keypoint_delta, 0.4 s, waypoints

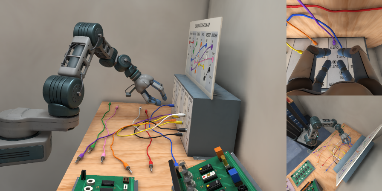R 109 330 1321, 77 64 -1, 47 -54 70, 33, tips 0 -26 157, 27 0 158, 0 26 157, -26 0 157. Base. Camera 447, 1 23 97, 100 -6 0

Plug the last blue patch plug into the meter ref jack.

R472460395462499425496493397t500500500i500500500m500500501r500500500 B500500500
